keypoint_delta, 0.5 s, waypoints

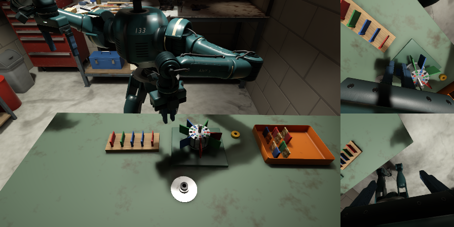R -418 289 685, 0 100 0, -91 0 41, 110. L -8 449 465, 1 100 0, 90 -1 44, 18. Base. Camera 598, 0 67 74, 100 0 0

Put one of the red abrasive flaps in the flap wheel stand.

R500500499 L435563508502499482494499513 B500500500
